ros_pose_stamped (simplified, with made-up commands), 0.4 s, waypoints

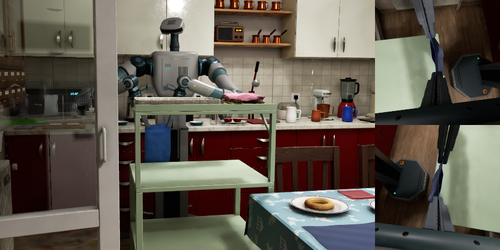R 474 -224 1018, -8 36 -93, 100 1 -8, 2. L 472 -103 1019, -8 -31 -95, -100 1 8, 2. Base. Camera 2793 -467 1301, -97 20 -12, 20 98 1
right_pose: {position: {x: 0.4741, y: -0.2242, z: 1.0183}, orientation: {x: -0.698, y: -0.691, z: -0.100, w: 0.160}}
right_gripper: {position: 0.0023}
left_pose: {position: {x: 0.4720, y: -0.1033, z: 1.0187}, orientation: {x: 0.700, y: -0.695, z: 0.082, w: 0.138}}
left_gripper: {position: 0.0023}
base: {forward: 0.0000, left: 0.0000, turn_left: 0.000}

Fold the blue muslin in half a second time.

right_pose: {position: {x: 0.5272, y: -0.2241, z: 0.9876}, orientation: {x: -0.693, y: -0.698, z: -0.141, w: 0.118}}
right_gripper: {position: 0.0000}
left_pose: {position: {x: 0.5255, y: -0.1032, z: 0.9885}, orientation: {x: 0.697, y: -0.700, z: 0.124, w: 0.097}}
left_gripper: {position: 0.0000}
base: {forward: 0.0000, left: 0.0001, turn_left: 0.000}
